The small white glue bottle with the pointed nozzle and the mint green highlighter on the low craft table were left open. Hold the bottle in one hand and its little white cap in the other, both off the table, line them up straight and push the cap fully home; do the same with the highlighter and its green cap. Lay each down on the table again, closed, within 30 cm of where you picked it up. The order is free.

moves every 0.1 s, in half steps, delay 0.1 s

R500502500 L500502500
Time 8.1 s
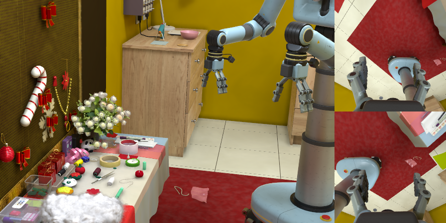C517 R558643796500600499443500582104e618577850 L603612636500600501443499582104e665581678

R497500497500502500500 L498500501499500502500
R492500493499508502500 L491498501498498508500
R481496486499516504500 L476490503500496513500
R469494478496526505500 L456480506505492518460
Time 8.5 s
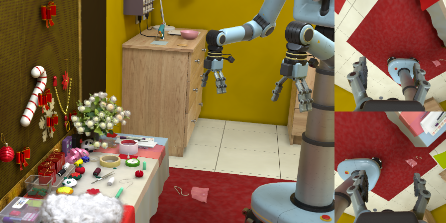C517 R556643795499600499446500584104e617577849 L602611637496600500442498582104e666581679

R459490469496532505500 L435466507515488519460
R456490466496536505500 L417458512524486518460
R455486463494538505500 L410448514529484513460
R453486463494540505460 L409444518533484510471
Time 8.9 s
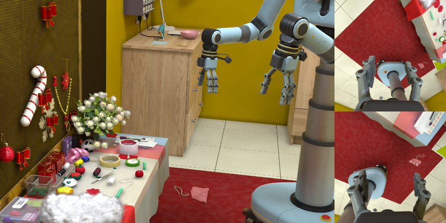C517 R549641790496600497464501593104e614580843 L590605638485599508438484577073e660577675

R453484461494538505460 L413440519535482509500
R453484461494538505460 L415440518535482509500
R454484459492538506460 L417436519534480511500
R453484461493538504465 L417434519533480510500
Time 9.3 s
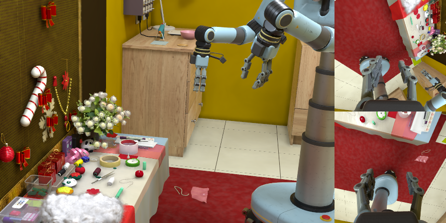C517 R538637781492599495495505600072e608583834 L569591642476592532430461560044e647564668

R454482459491538503500 L421432520533478510500
R455480457491538503500 L423432520533478508500
R455478455491538501500 L427432520533478508500
R453476454491538501500 L430430518534478506500
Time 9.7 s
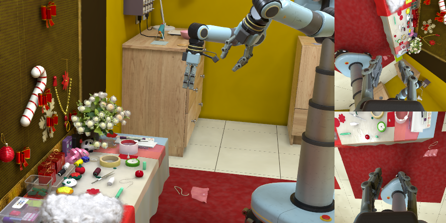C517 R529633772488599491522511597044e602584824 L553577647466581548425446538044e639550662

R454476452489538501500 L436434518532480504500
R454476452489538501500 L442438518530482503500
R454474451489538501500 L458452514522486503500
R455474449489538501500 L473470506514490502500
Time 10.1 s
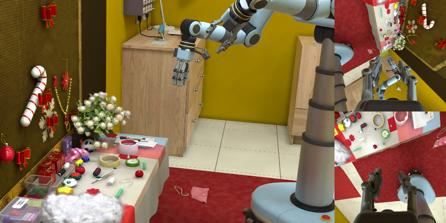C517 R520628763486598488545517588044e595583814 L541565650458570558423439517044e632534659

R456472447490538499500 L487486502508494500500
R454468446488536498500
R454466444488536498500
R454466444488538498500 L500502500
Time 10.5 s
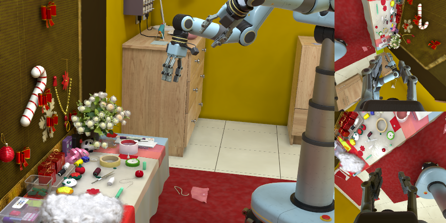C517 R509621751483597485569523569044e588580802 L537561651455565561422438509044e631528658

R455464440488538498500
R455462440486536498500
R456460438487536496500
R454456438487536496500
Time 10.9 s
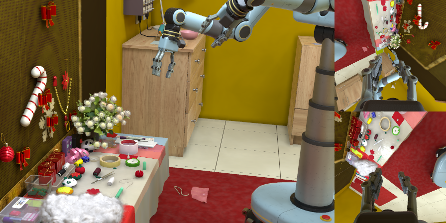C517 R500613739481596481585526545044e581574790 L537561651455565561422438509044e630528658

R455454434487536496500
R455452434487536496500
R458448433487538496500
R457446430487538496500
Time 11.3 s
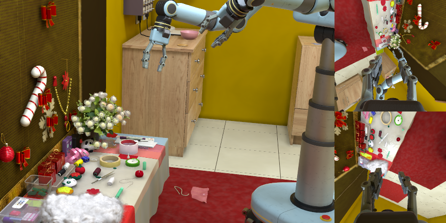C517 R491603725480595477595525519044e573564778 L537561651455565561422438509044e630528658

R458444431487536496500
R460442431487534496500
R466448439489530496500
R473460452490524497500
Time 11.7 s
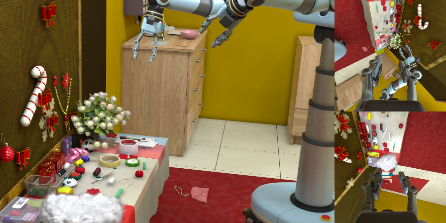C517 R482591711478594474597521492044e565547767 L537561651455565561422438509044e630528658

R484476470494514500500
R493488488498506501500
R498498499
hold
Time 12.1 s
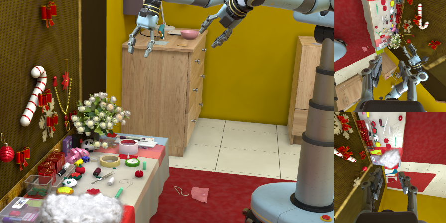C517 R480586705476593473596520482044e562536762 L537561651455565561422438509044e630528658

hold
R500502500
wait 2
R500502500 L502504501
R500508500e500508500 L500508500e500510500
R502516501e500518500 L500516500e500518500
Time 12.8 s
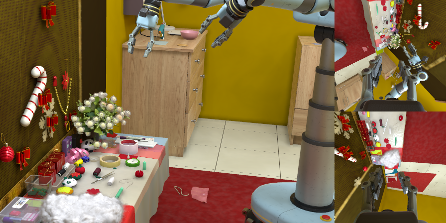C517 R479586705476593473596520482044e562535762 L537561651455565561422438509044e631528658

R502526501e499528502 L500524500e500528500
R500528500e500532500 L500528500e500534500
R502536501e498542501 L502536501e500544500
R499542502e498548501 L500542500e498550499
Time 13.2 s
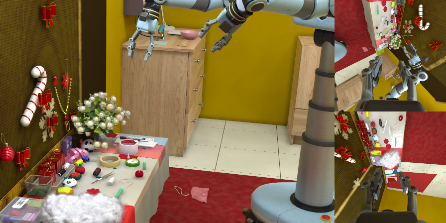C517 R479591705476593473596520483044e562541762 L537565651455565561422438509044e630533658

R499548502e498554501 L499548502e498556499
R500554500e498556499 L499554502e498558499
R502556501e500556500 L500556500e500560500
R502550501e498554499 L502550501e501556498
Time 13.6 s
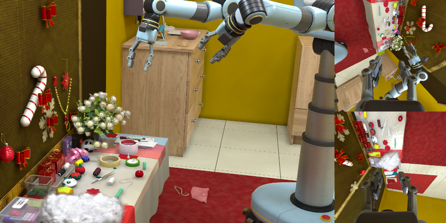C517 R479599705476593473596520483044e562552762 L537574651455566561422438509044e630545658

R500544500e498550499 L502544501e499552498
R500542500e498548499 L500542500e499552498
R502542501e498550499 L500542500e499552498
R502540501e498550499 L500538500e498550499
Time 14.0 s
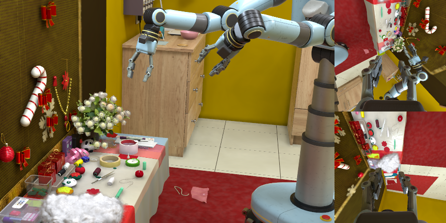C517 R479610705476593473596520482044e562563762 L537585651455565561422438509044e630556658

R500540500e498548499 L502540501e498550499
R500538500e496548499 L502540501e498550499
R500542500501500498500e496550499 L500544500e498552499
R502544501e496554499 L499544502e496554499
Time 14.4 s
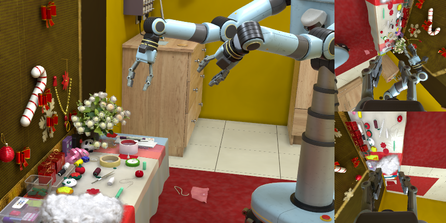C517 R479618705476593473596520482044e562573762 L537593651455566561422438509044e630567658

R502548501e498558501 L499546502e496558499
R500544500e498558501 L502544501e497556497
R500546500e498558501 L502548501e497558497
R500546500e498558499 L500546500e497558497
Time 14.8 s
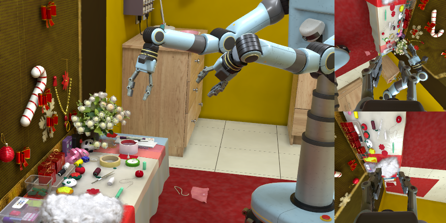C517 R479628705477593473597519483044e561585762 L537602651455566561422438509044e629579658

R502550501e498560499 L499550502e497558497
R500548500e498558499 L500546500e497556497
R502546501e498556499 L502546501502500499500e497556497
R500542500e496556499 L502542501e497556497
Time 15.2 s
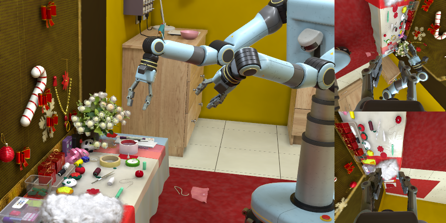C517 R479636705477593473597519483044e561597762 L537611651455565561422438509044e629591658

R500546500e496558499 L500546500500500500500e496558499
R500546500e496558499 L500546500e496560499
R502548501e498560499 L499548502e496560499
R502544501e496558499 L501544502e496558499
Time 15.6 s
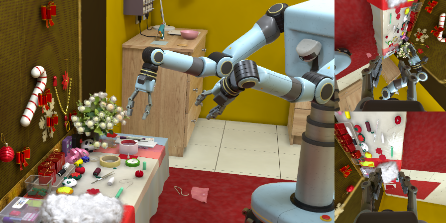C517 R479645705477594473597519483044e560610761 L537620651455565561422438509044e628604657

R502548501e496558499 L501546502e497558497
R500546500e496556499 L500544500e495556496
R500546500e496556499 L500546500e495556496
R500544500e496556499 L500544500e495556496
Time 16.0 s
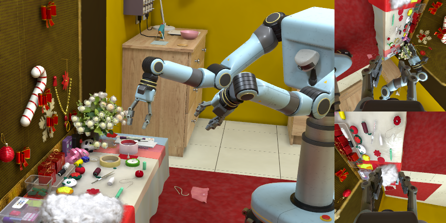C517 R480655705477594473597519483044e560622761 L537629651455565561422438509044e627616657

R502546501e496556499 L502546501e495556496
R500544500e496554499 L502544501e495556496
R500542500e494554498 L499542502e495554496
R500540500e494554498 L499542502e493554496
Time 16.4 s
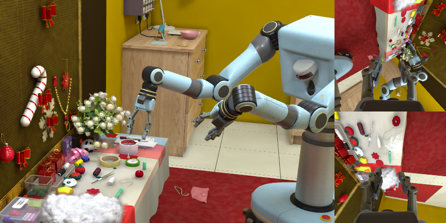C517 R480664705477594473597519483044e559634761 L537638651455565561422438509044e626628656

R500542500e494556498 L499542502e495556496
R500544500e494556498 L502544501e495558496
R500544500e494556498 L502546501e495556496
R500542500e494556500 L500544500e495554496
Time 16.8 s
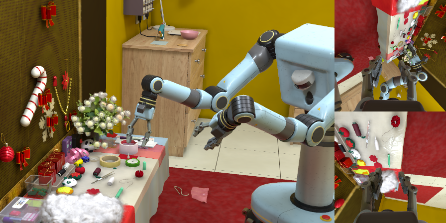C517 R479673705477593473597519483044e558646761 L537648651455565561422438509044e625640656

R500542500e494556500 L500542500e493554496
R501540502e494556500 L501540502e493556496
R501536502e492554498 L501536502e491554495
R500528500e492548498 L500528500e491548495
